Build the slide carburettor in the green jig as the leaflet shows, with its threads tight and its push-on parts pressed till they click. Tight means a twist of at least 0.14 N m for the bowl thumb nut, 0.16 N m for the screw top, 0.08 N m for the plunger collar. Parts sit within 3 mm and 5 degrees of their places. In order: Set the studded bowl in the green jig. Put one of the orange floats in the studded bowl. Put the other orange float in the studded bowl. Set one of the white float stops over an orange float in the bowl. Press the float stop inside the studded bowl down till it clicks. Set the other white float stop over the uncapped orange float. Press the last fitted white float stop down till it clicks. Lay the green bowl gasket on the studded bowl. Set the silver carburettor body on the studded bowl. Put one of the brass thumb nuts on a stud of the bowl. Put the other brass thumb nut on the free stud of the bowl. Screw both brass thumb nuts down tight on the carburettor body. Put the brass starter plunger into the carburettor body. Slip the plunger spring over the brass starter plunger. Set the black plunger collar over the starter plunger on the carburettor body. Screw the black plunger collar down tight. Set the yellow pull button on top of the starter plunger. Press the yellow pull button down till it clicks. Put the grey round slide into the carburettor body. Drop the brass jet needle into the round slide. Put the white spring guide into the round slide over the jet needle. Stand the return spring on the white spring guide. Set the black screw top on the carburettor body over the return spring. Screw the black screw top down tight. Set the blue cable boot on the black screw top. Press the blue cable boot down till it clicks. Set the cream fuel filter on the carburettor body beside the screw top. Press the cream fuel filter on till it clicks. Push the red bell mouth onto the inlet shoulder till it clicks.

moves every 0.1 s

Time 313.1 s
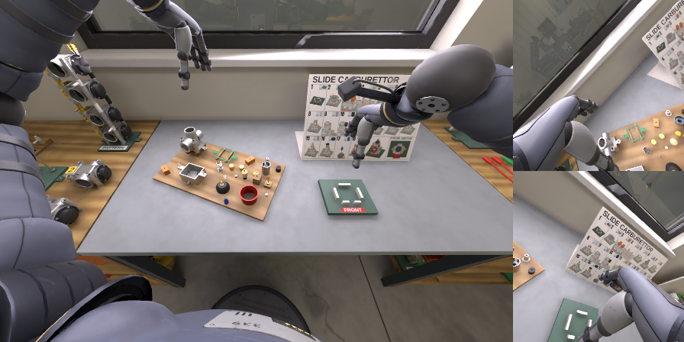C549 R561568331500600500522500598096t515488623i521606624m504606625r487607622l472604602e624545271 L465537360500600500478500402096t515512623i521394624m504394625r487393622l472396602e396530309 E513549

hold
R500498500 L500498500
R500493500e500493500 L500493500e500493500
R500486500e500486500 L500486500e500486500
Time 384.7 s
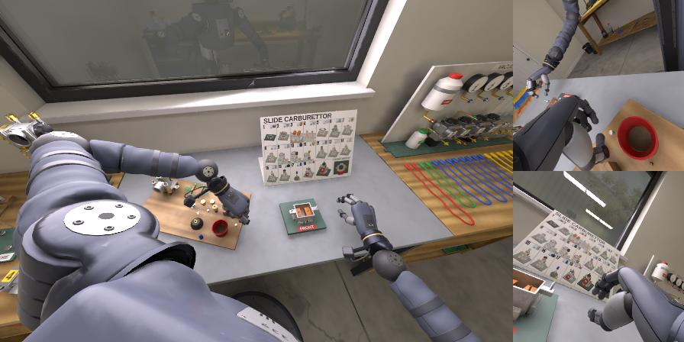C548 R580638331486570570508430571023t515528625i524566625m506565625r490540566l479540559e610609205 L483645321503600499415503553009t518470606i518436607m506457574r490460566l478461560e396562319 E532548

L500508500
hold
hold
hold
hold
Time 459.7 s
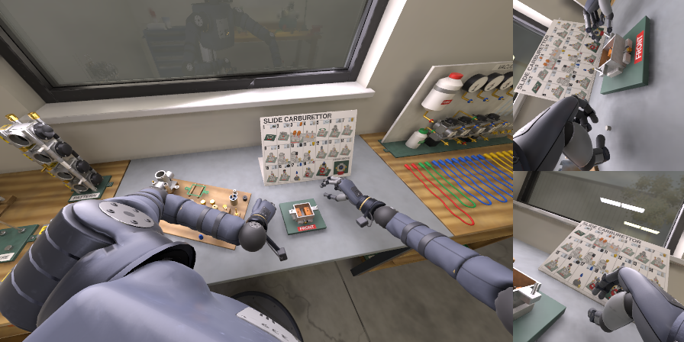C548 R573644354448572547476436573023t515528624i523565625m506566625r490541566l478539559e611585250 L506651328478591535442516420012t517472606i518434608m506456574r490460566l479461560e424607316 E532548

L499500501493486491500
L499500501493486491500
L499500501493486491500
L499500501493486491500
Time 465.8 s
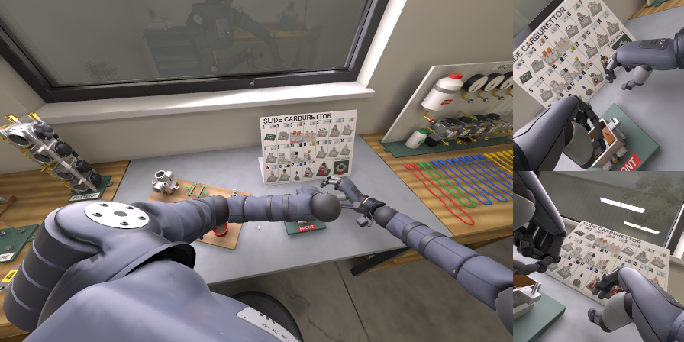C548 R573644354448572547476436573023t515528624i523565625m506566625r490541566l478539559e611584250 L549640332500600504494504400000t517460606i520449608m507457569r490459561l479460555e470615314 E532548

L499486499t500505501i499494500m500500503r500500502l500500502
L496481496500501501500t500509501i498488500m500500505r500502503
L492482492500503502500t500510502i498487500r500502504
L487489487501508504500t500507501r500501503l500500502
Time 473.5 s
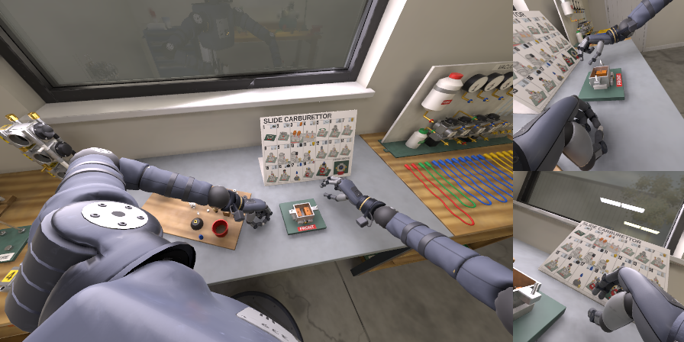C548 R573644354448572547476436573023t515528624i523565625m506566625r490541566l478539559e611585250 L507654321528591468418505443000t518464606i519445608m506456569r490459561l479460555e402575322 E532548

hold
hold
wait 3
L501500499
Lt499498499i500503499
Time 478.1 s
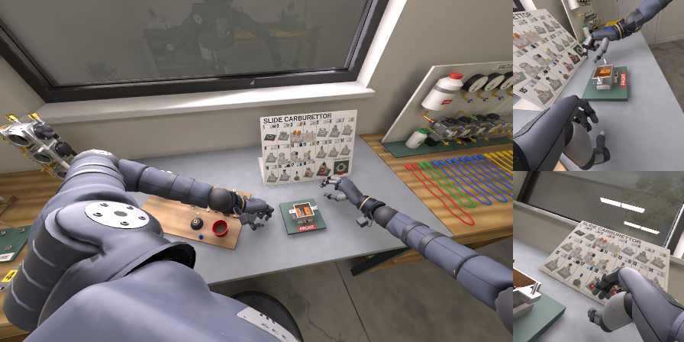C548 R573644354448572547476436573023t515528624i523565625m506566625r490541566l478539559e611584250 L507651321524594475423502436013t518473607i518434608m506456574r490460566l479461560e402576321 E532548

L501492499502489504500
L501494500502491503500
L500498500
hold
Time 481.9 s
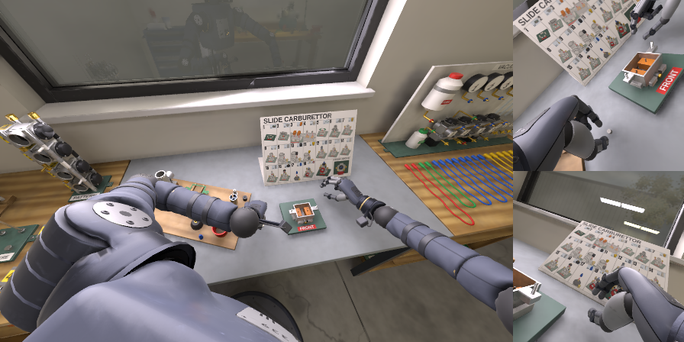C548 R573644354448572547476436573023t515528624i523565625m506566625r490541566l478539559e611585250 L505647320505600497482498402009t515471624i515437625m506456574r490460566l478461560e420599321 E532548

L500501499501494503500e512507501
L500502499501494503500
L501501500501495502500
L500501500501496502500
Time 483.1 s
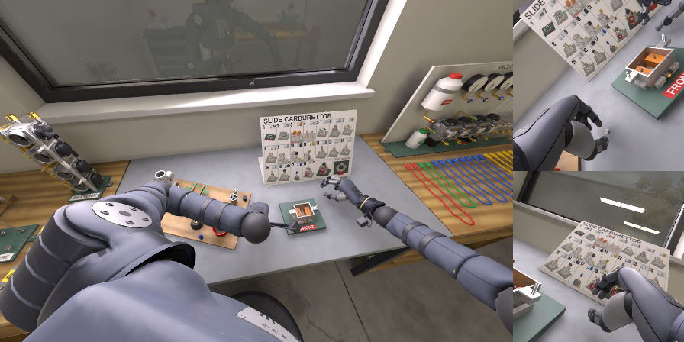C548 R573644354448572547476436573023t515528624i523565625m506566625r490541566l478539559e611585250 L506649320500600500493500400010t515471624i515437625m506456574r490460566l478461560e428604320 E532548

L502512500
L500507500
hold
hold
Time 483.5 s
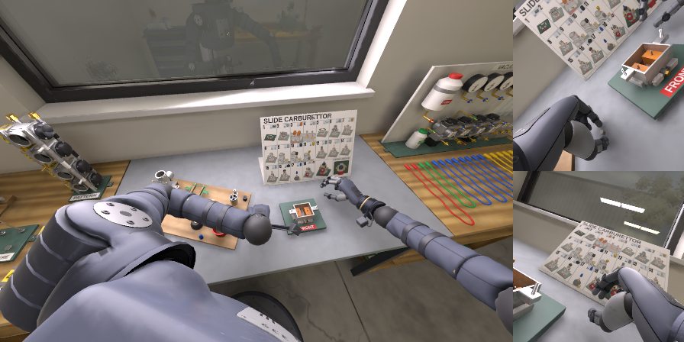C548 R573644354448572547476436573023t515528624i523565625m506566625r490541566l478539559e611585250 L507653320500600500493500400009t515471624i515437625m506456574r490460566l478461560e428605319 E532548

Li499498500
Lt500496500i500503500
Li500504500
Lt500496500
Lt500496500i501505500
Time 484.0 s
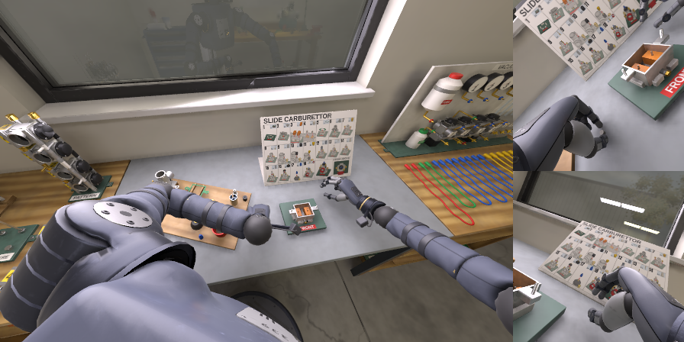C548 R573644354448572547476436573023t515528624i523565625m506566625r490541566l478539559e611585250 L507652320500600500493500400005t515467624i515439626m506456574r490460566l478461560e428605319 E532548

Lt500496500i501505500
Li501506500
Lt500496500i501507500
Lt500496500i501507499
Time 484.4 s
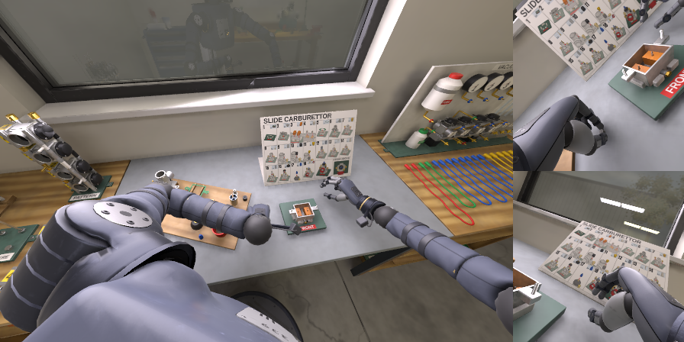C548 R573644354448572547476436573023t515528624i523565625m506566625r490541566l478539559e611585250 L507652321500600501494501400000t515464624i516442627m506456574r490460566l478461560e428605320 E532548

Lt500499500i501505499
Lt501496498i501507497m500500498r500500498l501499498
Lm500500497r500500497
Lt501493498i501507498m500500497l501500497
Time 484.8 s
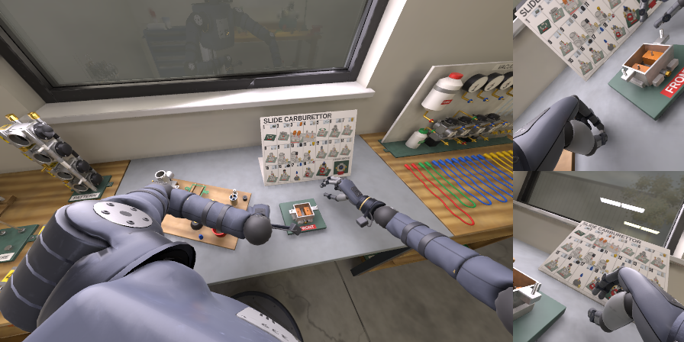C548 R573644354448572547476436573023t515528624i523565625m506566625r490541566l478539559e611585250 L507652320500600500493500400000t515464624i516444626m506456572r490460564l479461558e428605319 E532548

Lt501494499m500500497r500500497l500500498
hold
hold
L500495499m500500499r500499499l500499499
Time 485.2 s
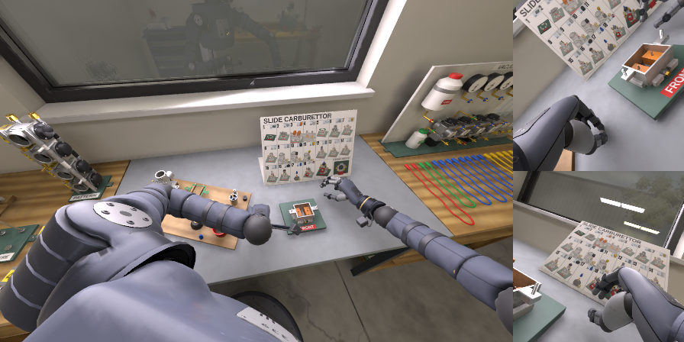C548 R573644354448572547476436573023t515528624i523565625m506566625r490541566l478539559e611585250 L507652320500600500493500400000t515464625i516444626m506456570r490460562l479461556e428605320 E532548

L500486499
L502476501e506495508
L506471501e511495510
L518469504e524498511
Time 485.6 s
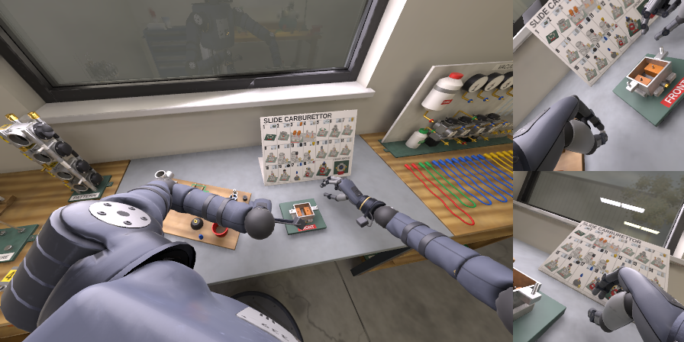C548 R573644354448572547476436573023t515528624i523565625m506566625r490541566l478539559e611584250 L509642320500600500493500400000t515464625i516445626m506456569r490459561l479460555e431604322 E532548

L530471507e537501511
L541477511e547495517
L547483512e551487520
L550486513e551487516
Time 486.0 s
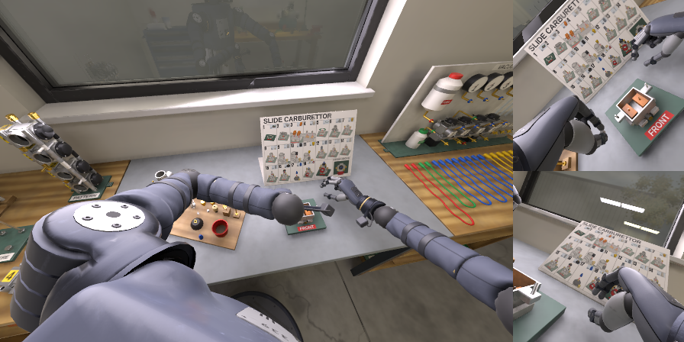C548 R573644354448572547476436573023t515528624i523565625m506566625r490541566l478539559e611585250 L527633325500600500494500400000t515464625i516445626m506456569r490459561l479460555e449602329 E532548

L550487513e549491508
L549490512e545493502
L545494511e540494499
L533507508501500499500e526499496
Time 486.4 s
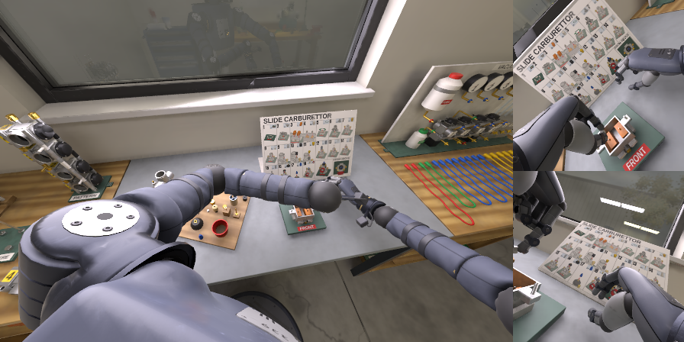C548 R573644354448572547476436573023t515528624i523565625m506566625r490541566l478539559e611584250 L545630330499600500493500400000t515464625i516445626m506456569r490459561l479460555e469598331 E532548

L520519505e512504495
L508522502
L501517500
L499509499
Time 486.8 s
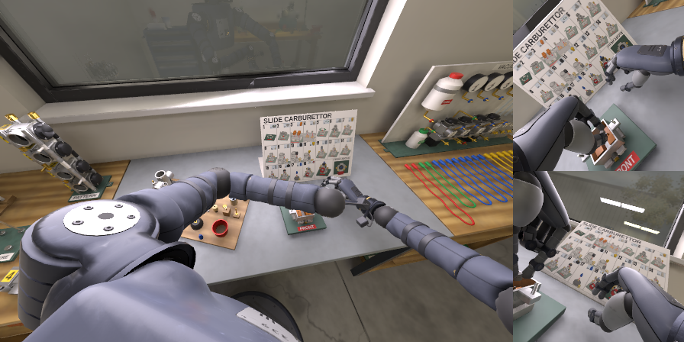C548 R573644354448572547476436573023t515528624i523565625m506566625r490541566l478539559e611584250 L550637331500600500494500400000t515464625i516445626m506456569r490459561l479460555e472600328 E532548

hold
L500500500
hold
L500500500
L500501500
L500502500500500499500
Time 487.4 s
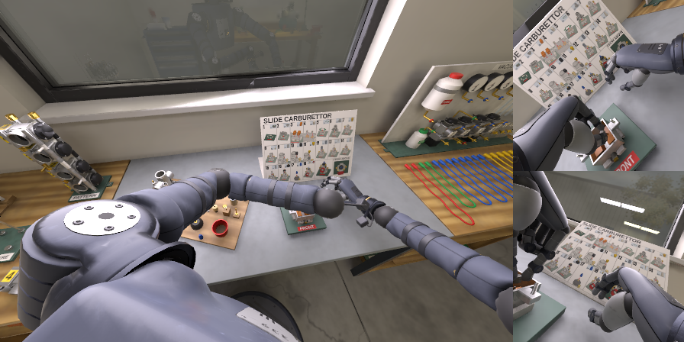C548 R573644354448572547476436573023t515528624i523565625m506566625r490541566l478539559e611584250 L550638331500600500494500400000t515464625i516445626m506456569r490459561l479460555e471600328 E532548

L500503501
L500502501500500499500
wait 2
L499500500
hold
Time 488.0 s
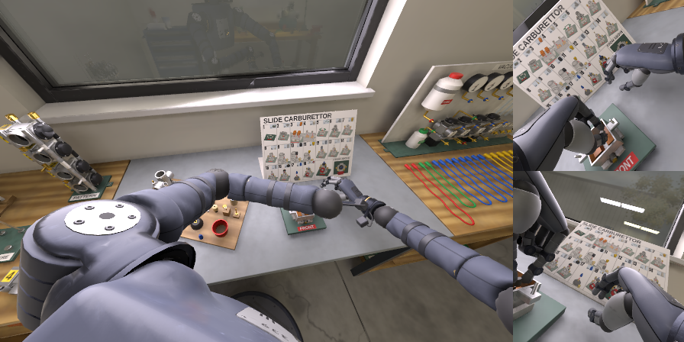C548 R573644354448572547476436573023t515528624i523565625m506566625r490541566l478539559e611584250 L550639331502600500494500400000t515464625i516445626m506456569r490459561l479460555e471601328 E532548

L499501499500500499500
L500502499
L500503500
hold
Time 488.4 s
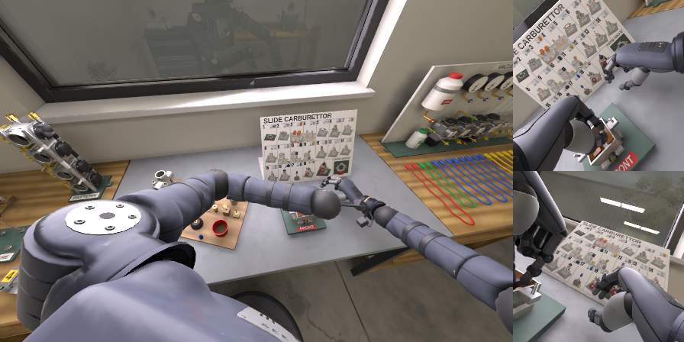C548 R573644354448572547476436573023t515528624i523565625m506566625r490541566l478539559e611584250 L550640331502600500494500400000t515464625i516445626m506456569r490459561l479460555e470601328 E532548

L500502500
L500502500
L499502500
hold
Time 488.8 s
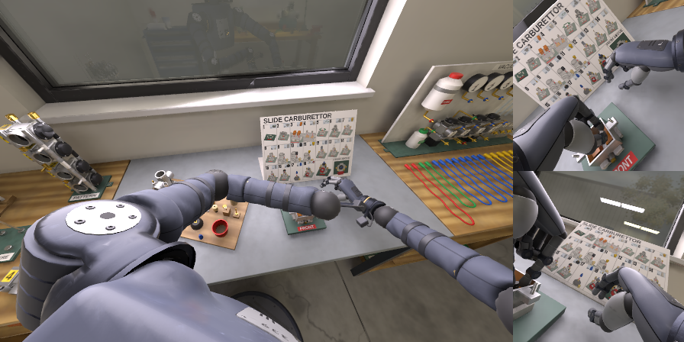C548 R573644354448572547476436573023t515528624i523565625m506566625r490541566l478539559e611584250 L550640331502600500494500400000t515464625i516445626m506456569r490459561l479460555e470601328 E532548

hold
L500500500
Lt500495499i500504499
Lt500498500i500501500
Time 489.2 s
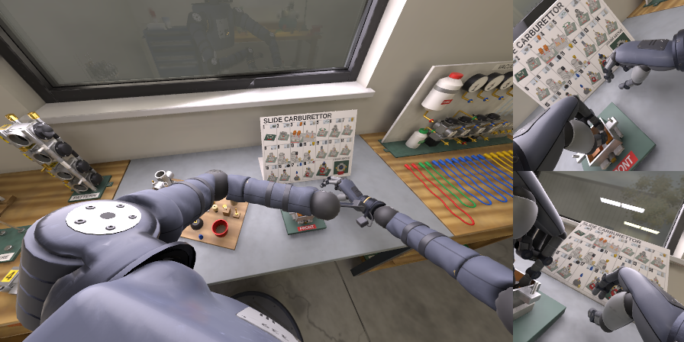C548 R573644354448572547476436573023t515528624i523565625m506566625r490541566l478539559e611584250 L550640331502600500494500400000t515464625i516445626m506456569r490459561l479460555e470601328 E532548

Lt500501500i500499500
Lt500502500i500498500
Lt500504499i500497499
Lt500505500i500496500
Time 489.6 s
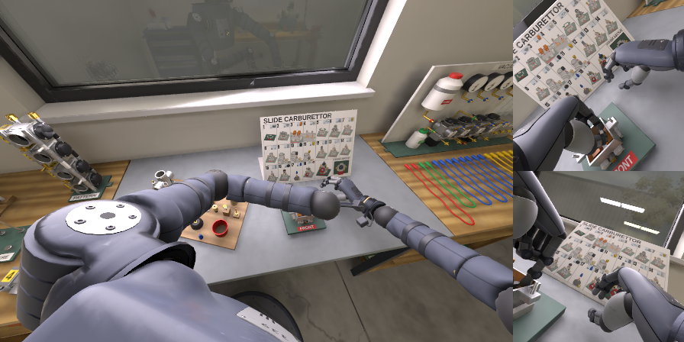C548 R573644354448572547476436573023t515528624i523565625m506566625r490541566l478539559e611584250 L550640331502600500494500400001t515466625i516443626m506456569r490459561l479460555e470601328 E532548

Lt500505500i499494500m500500502r500500502l500500502
Lt500502500i499495500m500501503
Lm500501503
Lt500499500i500499500m500500502r500500502l500500501
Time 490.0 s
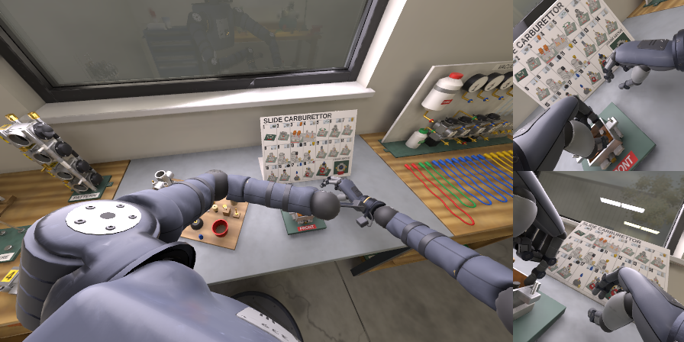C548 R573644354448572547476436573023t515528624i523565625m506566625r490541566l478539559e611584250 L550641331502600500494501400007t515469624i515437626m506457572r490459563l478460557e470601328 E532548

Lm500500502l500500501
Lr500500502
L500499500l500501501
L500494500r500501501
L500489500m500499501
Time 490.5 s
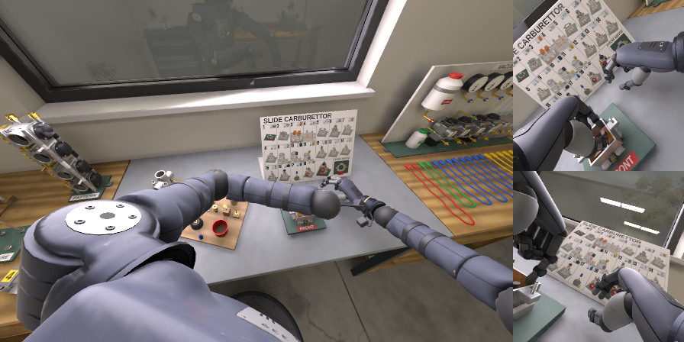C548 R573644354448572547476436573023t515528624i523565625m506566625r490541566l478539559e611584250 L550640331502600500494500400007t515469625i516437626m506457574r491459565l478460559e470601328 E532548

Ll501501501
L500497500
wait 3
Lt500505501i499494501
Lt499518502i498480502
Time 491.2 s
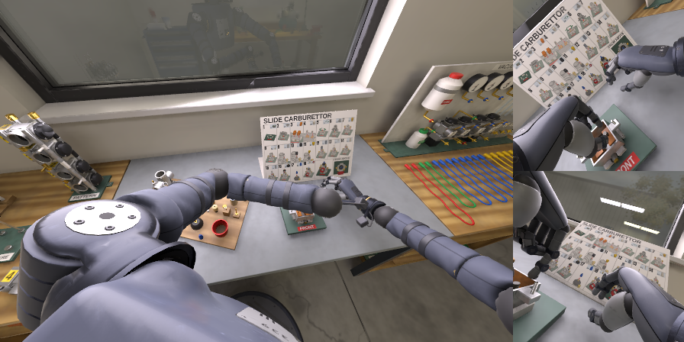C548 R573644354448572547476436573023t515528624i523565625m506566625r490541566l478539559e611584250 L550638331502600500494501400008t515469625i515436626m506456575r491460566l479461560e470601328 E532548

Lt499532501i499466500
Lt500537498i500465497
Lt501527496i501476495
hold
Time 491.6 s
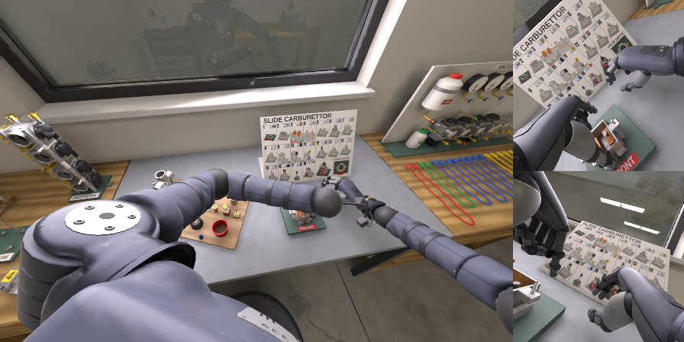C548 R573644354448572547476436573023t515528624i523565625m506566625r490541566l478539559e611584250 L550638331502600500494501400064t515507625i515399625m506456575r491460566l479461560e470601328 E532548

hold
Li500496499
hold
hold
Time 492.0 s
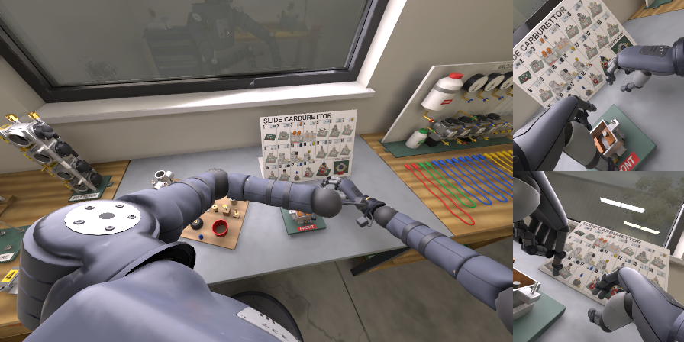C548 R573644354448572547476436573023t515528624i523565625m506566625r490541566l478539559e611584250 L550638331502600500494501400071t515512623i515395624m506456575r491460566l479461560e470601328 E532548

Lt499496501i500501500
L500501500t499485502i500510502
Lt500484499i500515502
L499501500501500501500t500486496i500515496
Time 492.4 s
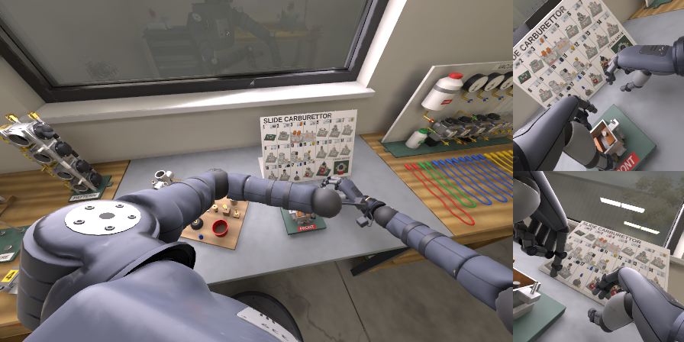C548 R573644354448572547476436573023t515528624i523565625m506566625r490541566l478539559e611584250 L550638331502600500494500400055t515500624i515404626m506456575r491460566l479461560e470601328 E532548

L499501500t500490490i500511492
Lt501489484i501512483
L500501500t501490486i501510486
Lt501488491i501510491
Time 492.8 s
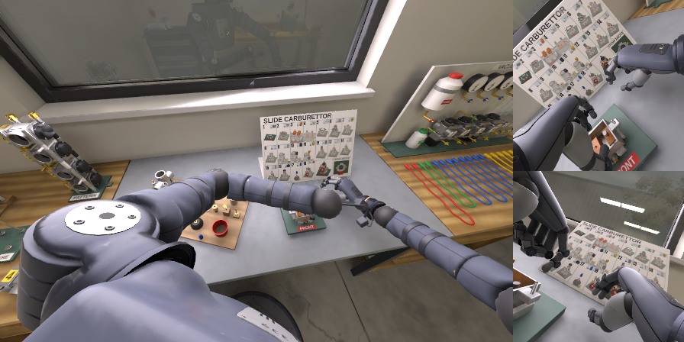C548 R573644354448572547476436573023t515528624i523565625m506566625r490541566l478539559e611584250 L550638331502600501494501400034t516487612i516420613m506456575r491460566l479461560e470601328 E532548

L499502500501500500500t501490497i501510497
Lt501488500i501512500
Lt501492500i501511500
L500501500i501505500
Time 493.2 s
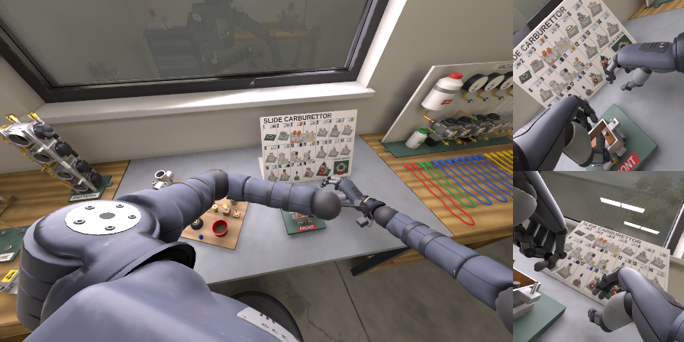C548 R573644354448572547476436573023t515528624i523565625m506566625r490541566l478539559e611584250 L550639331502600502494502400014t517474607i517433608m506456575r491460566l479461560e470601328 E532548

L500501500501500500500t500497500i500503500
L499501500t500502499i501504498
L499501500t500493496i502514494m500500497r499499498l500499498
Lt500498500i500501500m500501500r499500500l500499500
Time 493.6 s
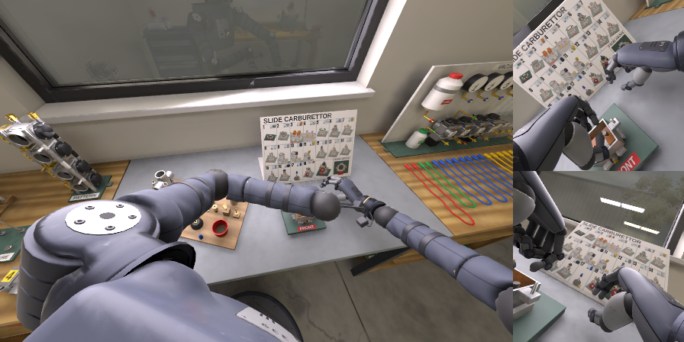C548 R573644354448572547476436573023t515528624i523565625m506566625r490541566l478539559e611584250 L549639331502600503493503400006t517470605i519441606m506456574r490460565l479461559e470601328 E532548

L500501500501500501500t501491497i501506497m500500499r500500499l500500499
L500501500t500502502i499493503m500500502r500500501l500500501
L500501500i499495502m500500501r500500501
L500501500l500500501
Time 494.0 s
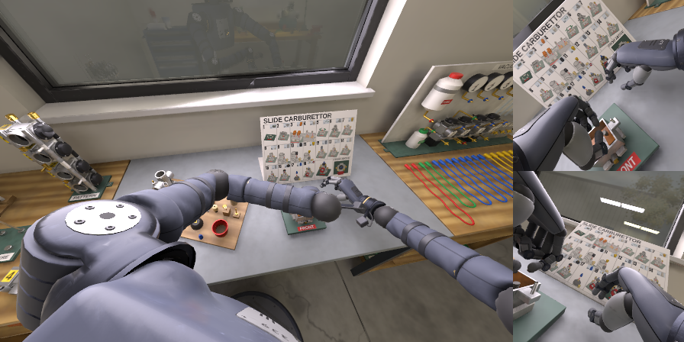C548 R573644354448572547476436573023t515528624i523565625m506566625r490541566l478539559e611584250 L549640332501600504493504400003t518467606i518440607m506457574r490460565l479461559e470601328 E532548

L499502500
L499502500501500500500
hold
L500501500
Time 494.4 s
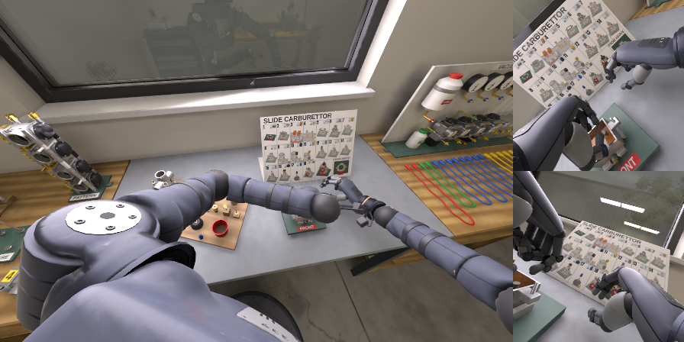C548 R573644354448572547476436573023t515528624i523565625m506566625r490541566l478539559e611584250 L549640332501600505493505400006t517468606i518438608m506457575r490460566l478461560e470602328 E532548

L500502499
L500503499
L500503500
L500503500
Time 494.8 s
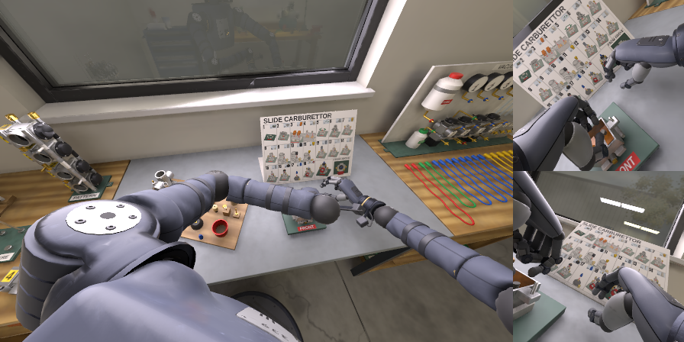C548 R573644354448572547476436573023t515528624i523565625m506566625r490541566l478539559e611584250 L549641332501600505493505400006t517468606i518438608m506457575r490460566l478461560e470602327 E532548

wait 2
L500500500
hold
Lt500496500i500504500
Lt500495500i500505500
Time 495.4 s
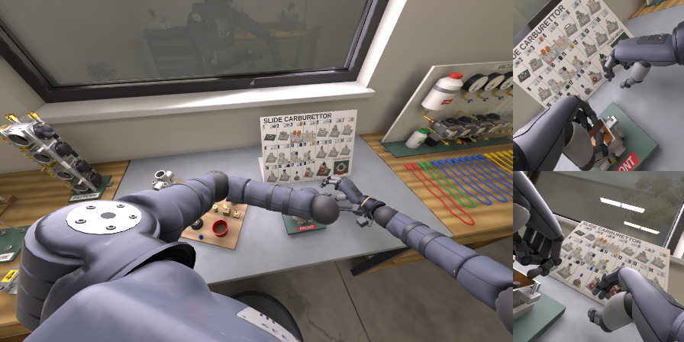C548 R573644354448572547476436573023t515528624i523565625m506566625r490541566l478539559e611584250 L549642332501600505493505400005t517468606i518439608m506457575r490460566l478461560e470602327 E532548

Li501505500
Li501505500
Lt500499500i501505500
Lt500499500i500505500
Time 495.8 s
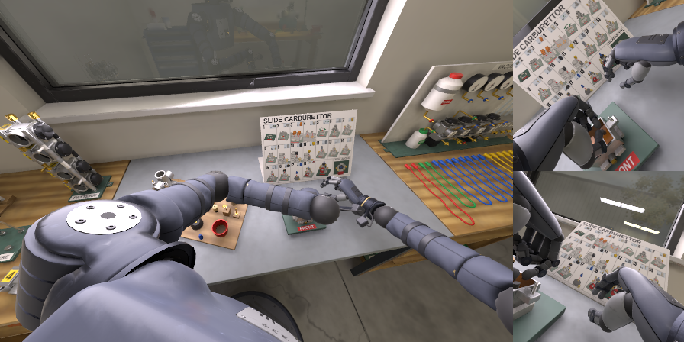C548 R573644354448572547476436573023t515528624i523565625m506566625r490541566l478539559e611584250 L549642332501600505493505400000t517463606i519446608m506457574r490460566l478461560e470602327 E532548

Lt500498500i500504500
Lt500497500
Lt500496500
Lt500495500
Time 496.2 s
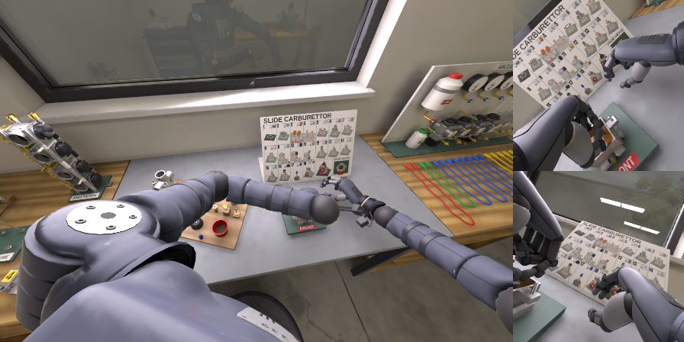C548 R573644354448572547476436573023t515528624i523565625m506566625r490541566l478539559e611584250 L549642332501600505493505400000t517461607i519448608m506457574r490460566l478461560e470602327 E532548

Lt500499499i500502499
Lt501498498i501503498m500500498r500500498l501500498
Lm500500497r500500497l501500497
Lm500500497r500500497
L500502500t500498499m500500497r500500497l500500498
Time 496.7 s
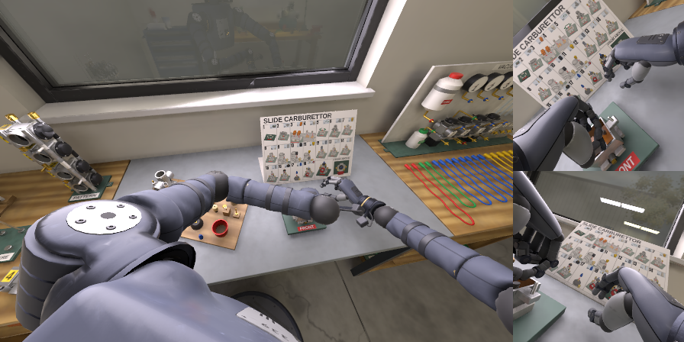C548 R573644354448572547476436573023t515528624i523565625m506566625r490541566l478539559e611584250 L549642332501600505493505400000t518460606i520449608m507457571r490460563l479461557e470602327 E532548

L500504500m500500497r500499498l500499498
L500505499
L500504500r500499499
L500505500e500498501
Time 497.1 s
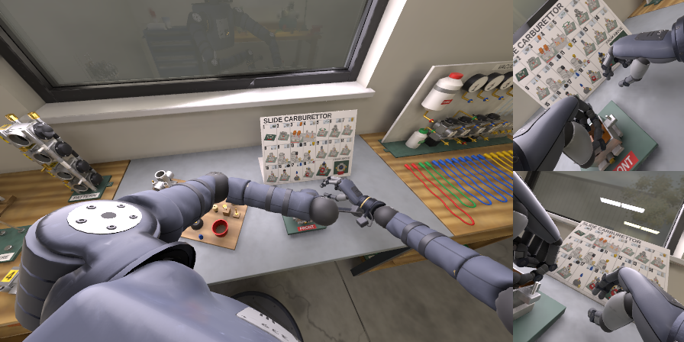C548 R573644354448572547476436573023t515528624i523565625m506566625r490541566l478539559e611584250 L549644332501600505493505400000t517460606i520449608m507457569r490459561l479460555e470603327 E532548

L499506500t500497498i500503498
L499507500t501495497i501505497m500499498r500499499l500500499
L499509500t501494497i501506497m500500497r500499497l500499498
L499511500t501494498m500500497
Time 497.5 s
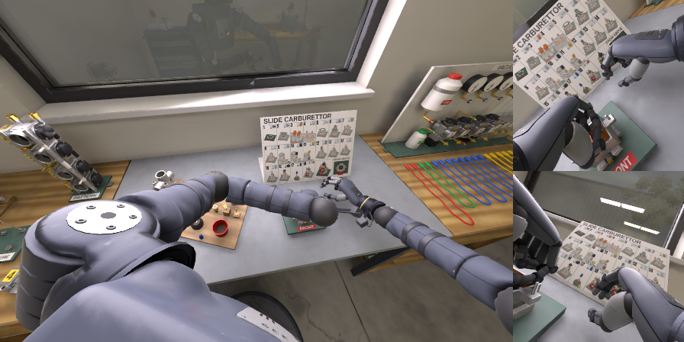C548 R573644354448572547476436573023t515528624i523565625m506566625r490541566l478539559e611585250 L550645332501600505493505400000t517460605i520449606m507456567r490458559l478459554e470602327 E532548

L499512500m500500497r500499497l500499498
L499514501l500499498
L498515501m500499498r500499498
L498515501m500499498
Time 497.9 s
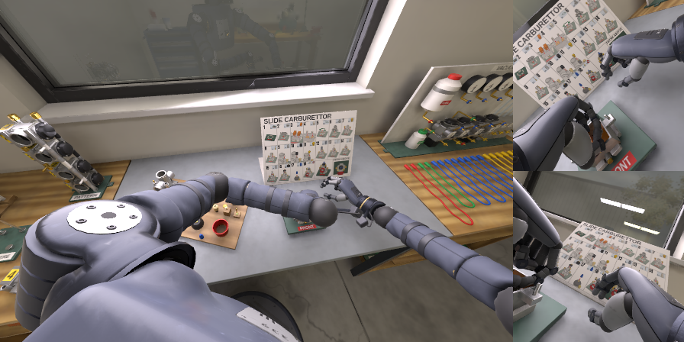C548 R573644355449572547476436573023t515528624i523565625m506566625r490541566l478539559e611585251 L550645332502600506494506400000t517460604i520450605m507456564r490457557l478458552e470603328 E532548

Ll500500499
L498510501
L498505501
L498500501
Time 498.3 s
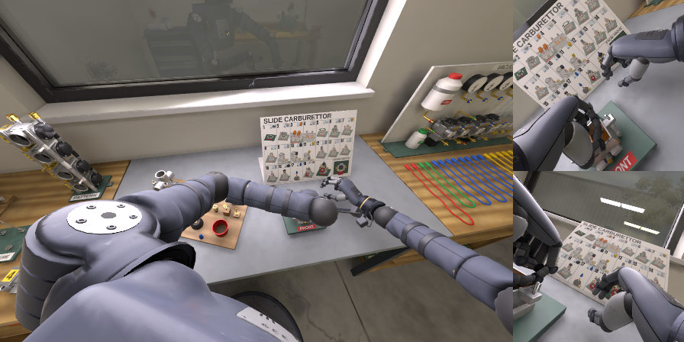C548 R573644354448572547476436573023t515528624i523565625m506566625r490541566l478539559e611585250 L550645332501600505493505400000t517460605i520450606m507455563r490457556l478458551e470603327 E532548

L498496500
L499492500
L500490500
L500493500
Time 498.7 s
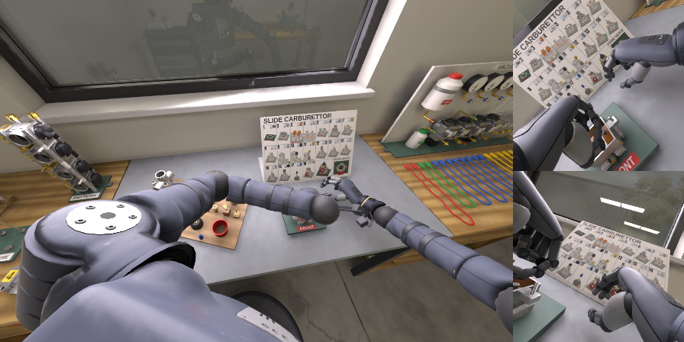C548 R573644354448572547476436573023t515528624i523565625m506566625r490541566l478539559e611584250 L549642332501600505493505400000t517460606i520450607m507455563r490457556l478458551e470602327 E532548

L500498500
hold
hold
L500494500
L500489499t501498499i500501499r499499499
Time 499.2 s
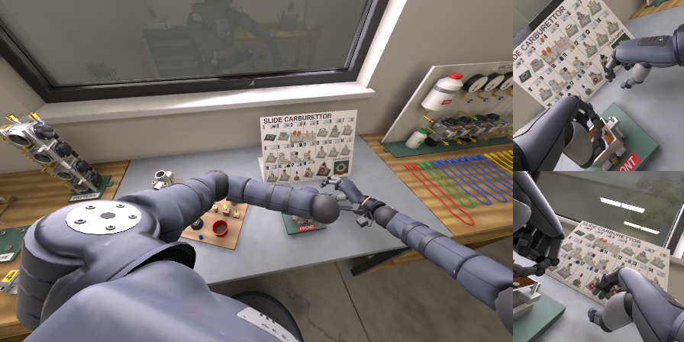C548 R573644354448572547476436573023t515528624i523565625m506566625r490541566l478539559e611585250 L549641332501600505493505400000t517460606i520450607m507455563r490457556l478458551e470602328 E532548

Lt501499499m500500502r500500501l501501501
L500497500m500501503r500501502l501501502
Li500501499m500501504r500502503l501501503
Lr500501503
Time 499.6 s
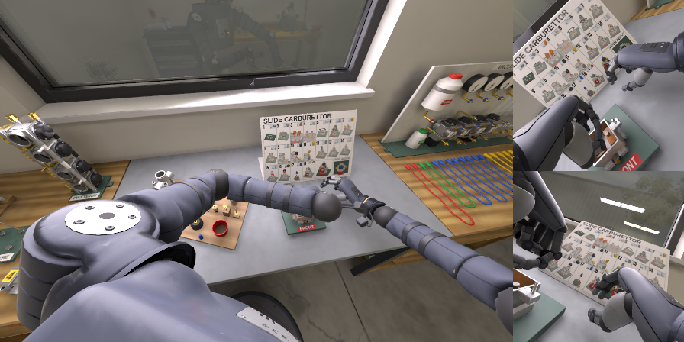C548 R573644354448572547476436573023t515528624i523565625m506566625r490541566l478539559e611585250 L549638331501600505493505400000t517460606i520449607m507456566r490458558l478459553e470601328 E532548

Li500501500m500500502
Lt500502503i498496506
Lt500515514i496479517m500500503r500500501l501501501
Lt498535519i495458518m500500505r500501503l500500502
